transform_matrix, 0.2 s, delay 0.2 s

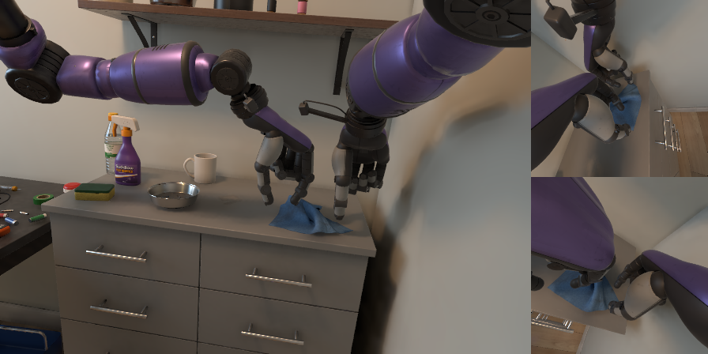R 863 184 227, -9 -6 -99, 82 57 -10, 23, tips 26 47 218, 36 117 220, 3 76 130, -18 70 116, -38 68 104. L 725 274 249, -1 3 -100, -97 23 1, 23, tips 26 -47 217, 35 -120 220, 2 -73 127, -19 -70 116, -37 -68 105. Camera 153 -371 553, 60 75 -29, 79 -60 8
right matrix: -0.573 0.815 -0.085 0.863 0.820 0.570 -0.055 0.184 0.004 -0.102 -0.995 0.227; gripper: 0.023; thumb: 0.026 0.047 0.218; index: 0.036 0.117 0.220; middle: 0.003 0.076 0.130; ring: -0.018 0.070 0.116; little: -0.038 0.068 0.104
left matrix: -0.226 -0.974 -0.006 0.725 -0.974 0.226 0.026 0.274 -0.024 0.012 -1.000 0.249; gripper: 0.023; thumb: 0.026 -0.047 0.217; index: 0.035 -0.120 0.220; middle: 0.002 -0.073 0.127; ring: -0.019 -0.070 0.116; little: -0.037 -0.068 0.105

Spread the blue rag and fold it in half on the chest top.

right matrix: -0.573 0.814 -0.089 0.863 0.819 0.570 -0.059 0.183 0.003 -0.106 -0.994 0.227; index: 0.035 0.117 0.220; middle: 0.002 0.077 0.130; ring: -0.017 0.070 0.116; little: -0.037 0.068 0.104
left matrix: -0.209 -0.978 0.007 0.750 -0.978 0.209 -0.002 0.281 0.001 -0.007 -1.000 0.229; gripper: 0.022; index: 0.034 -0.116 0.219; middle: 0.002 -0.075 0.129; little: -0.037 -0.068 0.104
